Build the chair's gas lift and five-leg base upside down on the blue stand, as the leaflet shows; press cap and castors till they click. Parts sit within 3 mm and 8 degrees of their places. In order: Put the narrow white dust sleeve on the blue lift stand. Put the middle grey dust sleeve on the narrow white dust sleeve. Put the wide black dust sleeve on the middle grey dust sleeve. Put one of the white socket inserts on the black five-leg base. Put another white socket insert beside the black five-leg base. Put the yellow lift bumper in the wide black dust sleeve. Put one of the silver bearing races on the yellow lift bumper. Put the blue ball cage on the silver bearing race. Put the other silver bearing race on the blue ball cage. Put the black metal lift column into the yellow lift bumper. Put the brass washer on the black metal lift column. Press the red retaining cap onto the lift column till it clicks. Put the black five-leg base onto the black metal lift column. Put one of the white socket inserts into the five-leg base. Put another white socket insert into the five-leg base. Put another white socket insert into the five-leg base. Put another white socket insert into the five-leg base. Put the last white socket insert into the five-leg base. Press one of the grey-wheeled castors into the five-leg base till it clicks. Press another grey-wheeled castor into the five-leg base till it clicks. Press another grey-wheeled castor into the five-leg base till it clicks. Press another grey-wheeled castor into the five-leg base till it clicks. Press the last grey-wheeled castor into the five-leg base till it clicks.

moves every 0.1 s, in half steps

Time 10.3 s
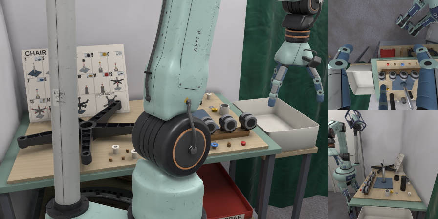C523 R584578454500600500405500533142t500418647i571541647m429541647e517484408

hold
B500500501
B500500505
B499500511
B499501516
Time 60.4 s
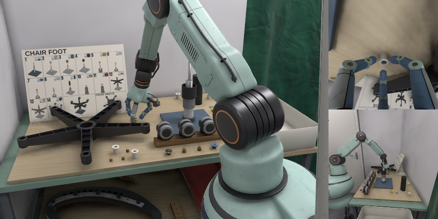C523 R467632537477596517408484464036t500474646i523513646m478513647e502512466

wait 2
Rt500497502i502501502m497502501
Rt500484505i514508505m486508504
Rt500465505i531518505m469518504
Rt500456500i541524500m459524500
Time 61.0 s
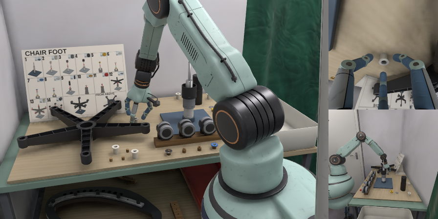C523 R467632537477596517408485464066t500458651i535520651m465520651e502512466

Rt500462496i536521496m464521496
Rt500476495
hold
hold
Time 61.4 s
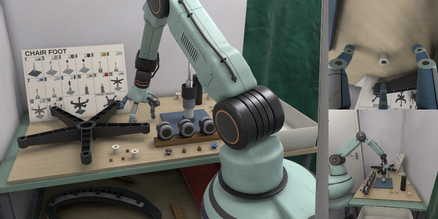C523 R467632537477596517408485464142t500419647i570541648m430540647e502512466

hold
hold
R505490497
R509480496500502500500t500506500i495497499m505497500
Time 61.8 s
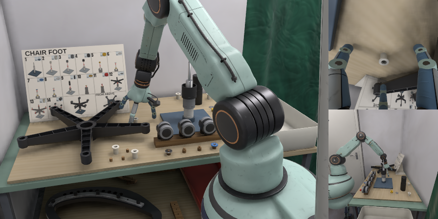C523 R467631536477596517408485464142t500418647i571541647m429541647e503511466

R509480504500508502500t500512500i490494500m510494500
R506486513500514502500t500512500m510494500
R502492521500516502500t500509499i491495499m509495499
R504494525500518502500t500506499i491495499m509495499
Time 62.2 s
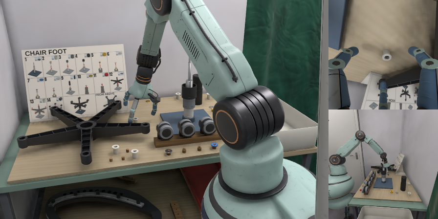C523 R468628539478596519405483473122t500431647i560535647m441534647e504510465

R503496527499520504500t500505500i491495500m510494500
R503494529499522504500t500505500i490494500m510494500
R503496529499524504500t500507500i490494500m511494500
R503496529499522504500t500508500i490494500m510494500
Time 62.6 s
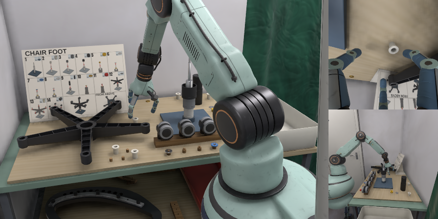C523 R469627545478595522403480489100t500438647i549528647m452528647e504512468

R505496529499522504500t500508500i490494500m510494499
R505496531499524506500t500508500i490494496m510494494
R506496532499524506500t500508500i490494492m510494491
R507496530499522504500t500509500i490494489m512493488
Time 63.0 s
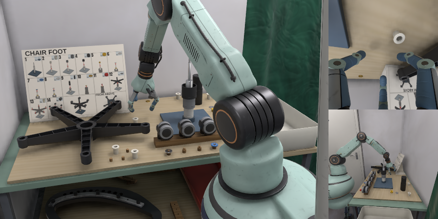C523 R470626552479595524403477506073t500448646i536521643m465520642e505514470

R505496529499522504500t500511496i489494489m511494491
R505498529501522506500t500512493i490494493m510494495
R505498531501522506500t500512490i490495497m509495498
R505498531499522506500t500512489i491495499m505497499
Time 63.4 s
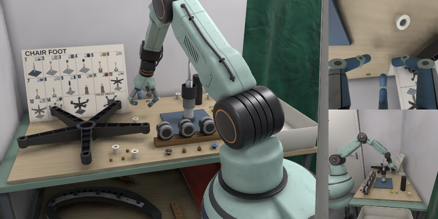C523 R471626559480594528406473523045t500462640i524514633m478513633e506517473

R505500531499522506500t500510493i495497500m505497500
R506498532501522506500t500508496i495497500m505497500
R507498530501522504500t500506499i496498500
R505498529501522506500t500505500
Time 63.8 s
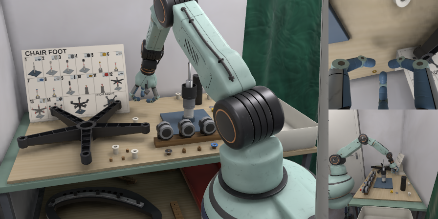C523 R473625566481593531413469539028t500474633i517510633m483510633e506520476

R505498529501522506500t500505500
R507500530499522506500t500502499i499499499m501499499
R505498531501522506500t500503499i496498498m504498498
R505498531501522506500t500504500i500500499m500501500
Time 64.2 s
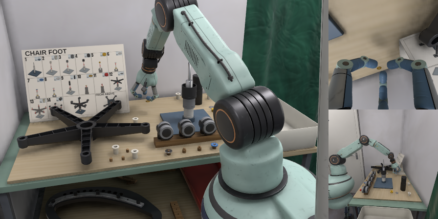C523 R473625573482592534422465553022t500478632i515509632m485508632e507523479

R507500530501522508500t500502500i498499499m502499499
R506498532501522508500t500503501i502501501m498501501
R505498531501520508500
R505500531501520508500
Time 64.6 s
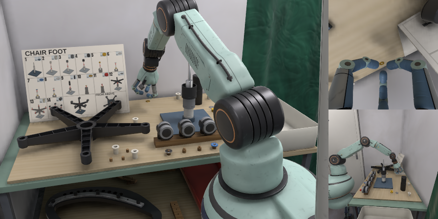C523 R475625580482591537434461565019t500482633i515509632m485509632e508527482

R505500531501522508500
R505500529501522508500
R505498529501522508500
R505498529501520506500
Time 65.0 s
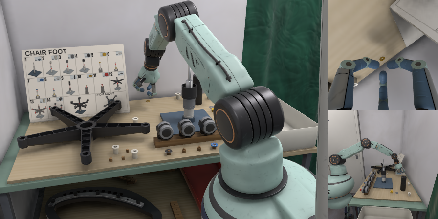C523 R476625586483590539449458575020t500482633i515509633m485509633e509532485

R505498529501518506500
R504498525501518508500
R504498523503516507500
R502500521501514506500
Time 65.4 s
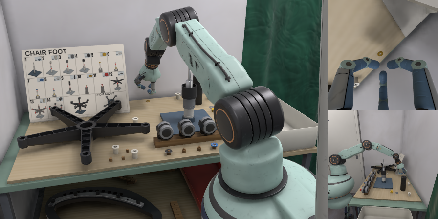C523 R477624592484589542461455580020t500482633i515509633m485509633e510536488

R501504518501512506500
R501506518501510504500
R499512514
R498516512500502500500
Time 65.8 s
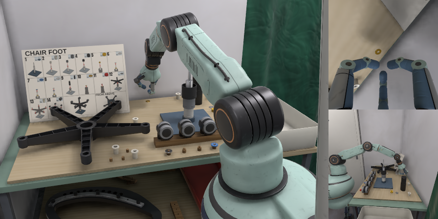C523 R477626596484589544469454583020t500482633i515509633m485509633e510540490

hold
hold
hold
R500500500
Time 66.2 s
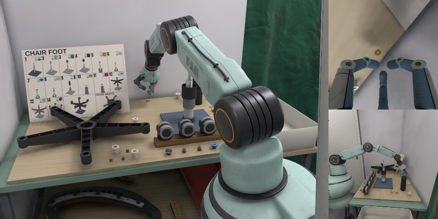C523 R477627597484589544469454583020t500482633i515509633m485509633e510542491

R500502502
R497512506
R496522511
R495528515
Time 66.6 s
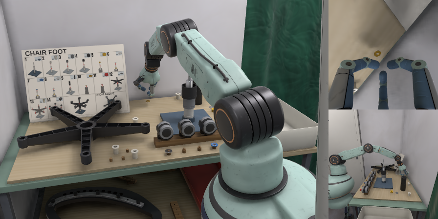C523 R476629598484589543469454583020t500482633i515509633m485509633e510545492

R495528515
R496526513
R496522509
R497518508
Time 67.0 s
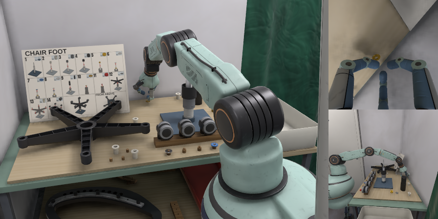C523 R475635601484589543469454583020t500482633i515509633m485509633e510554494

R497512508
R499506504
hold
hold
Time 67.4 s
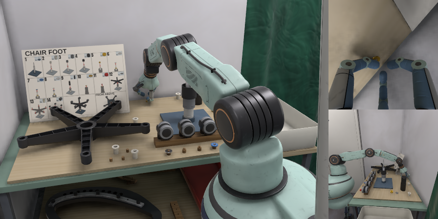C523 R475637602484589543469454583020t500482633i515509633m485509633e510556495

hold
hold
R500502500
hold
R500504500
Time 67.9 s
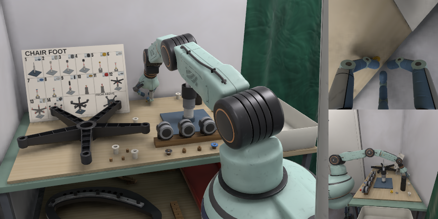C523 R475637602484589544469454583020t500482633i515509633m485509633e510556495

R500504500
R500504500
R500504500
hold
